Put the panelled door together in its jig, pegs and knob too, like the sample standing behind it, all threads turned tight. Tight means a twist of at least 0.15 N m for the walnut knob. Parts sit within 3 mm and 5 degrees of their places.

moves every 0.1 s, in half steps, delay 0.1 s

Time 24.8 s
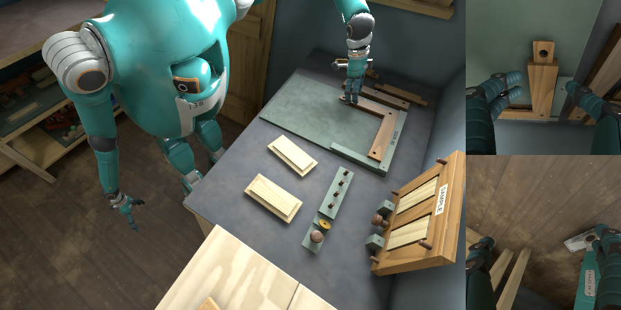C556 R375776343520597487487516598126t500425646i512574647m488574647e386650369 L613638411530593478557501582055t500537645i512465646m488465647e568556487

L500498500
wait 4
L501502501
hold
hold
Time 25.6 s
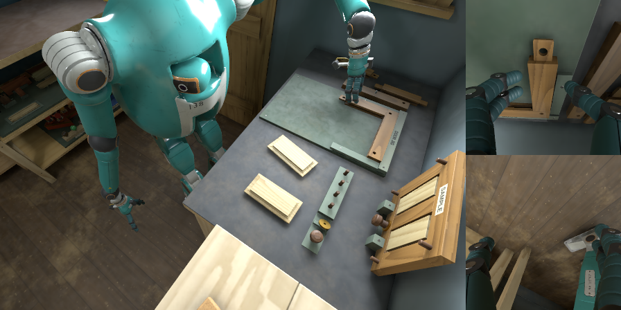C556 R375776343520597487487516598126t500425646i512574647m488574647e386650369 L613638411530593478558501582054t500536645i512465646m488465647e567556487

hold
L519490504t500494500i500505500m500506500
L541482508t500488500i500512500m500512500
L567482513503500497500t500488500m500512500e509500487
L584488516505500494500t500497500i500502500m500502500
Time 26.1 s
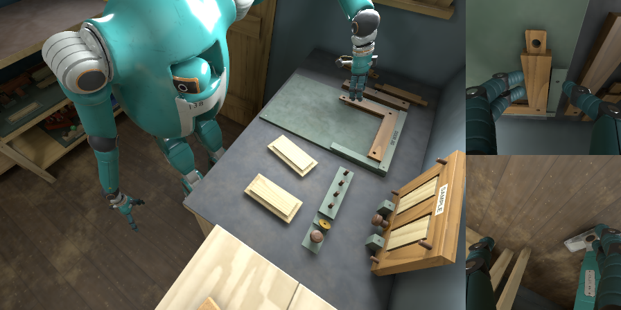C556 R375776343520597487487516598126t500425646i512574647m488574647e386650368 L619636413530593478558501582040t500529645i512472646m488472647e568556486

L595490515507500493500t500488497i500509498m500509498
L597494517507500493500t500498500i500501500m500502500
L598494518505498491500t500489497i500509498m500510498
L597494519505498491500t500502501i500501501m500500501
